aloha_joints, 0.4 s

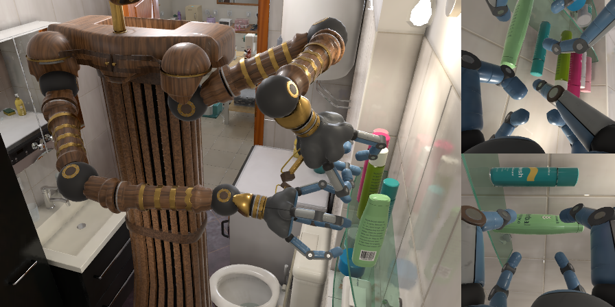R joints -36 72 -78 67 14 -10 99, 362 743 108, -3 100 -6, 71 6 70, 103, tips 0 -61 179, 61 0 179, 0 61 179, -62 0 179. L joints 107 116 -80 119 -98 115 -85, 318 758 239, -36 62 -70, -15 -78 -61, 14, tips 0 0 179, 34 0 132, 0 -34 132, -34 0 132. Torso joints 790. Camera 1080 697 713, -82 -26 -52, -30 96 0
[1.867, 2.028, -1.403, 2.077, -1.711, 2.013, -1.477, 0.07, 0.000, 0.000, 0.179, 0.034, 0.000, 0.132, 0.000, -0.034, 0.132, -0.034, 0.000, 0.132, -0.626, 1.252, -1.368, 1.167, 0.246, -0.179, 1.736, 0.53, 0.000, -0.061, 0.179, 0.061, 0.000, 0.179, 0.000, 0.061, 0.179, -0.062, 0.000, 0.179, 0.790]

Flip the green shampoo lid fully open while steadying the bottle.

[1.866, 2.029, -1.402, 2.078, -1.709, 2.014, -1.475, 0.07, 0.000, 0.000, 0.179, 0.034, 0.000, 0.132, 0.000, -0.033, 0.133, -0.034, 0.000, 0.132, -0.772, 1.308, -1.376, 0.910, 0.295, -0.068, 1.735, 0.44, 0.000, -0.052, 0.179, 0.052, 0.000, 0.179, 0.000, 0.053, 0.179, -0.053, 0.000, 0.179, 0.790]
